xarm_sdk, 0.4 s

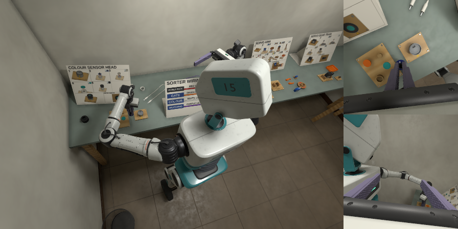R 328 -89 537, -21 98 -7, 98 20 -8, 128. L 502 301 84, 0 0 -100, -52 -85 0, 11. Base. Camera -141 393 1165, 41 -29 -86, -43 -90 10
right.set_servo_cartesian([328.3, -88.9, 536.7, -129.2, -83.7, 51.0])
right.set_gripper_position(850)
left.set_servo_cartesian([502.1, 300.5, 84.2, 180.0, 0.0, -31.6])
left.set_gripper_position(70)
base.move(0.0, 0.0, 0.0)

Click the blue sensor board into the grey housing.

right.set_servo_cartesian([328.2, -89.1, 536.7, -129.2, -83.7, 50.9])
left.set_servo_cartesian([503.7, 247.6, 86.7, 179.9, -0.3, -56.3])
left.set_gripper_position(0)
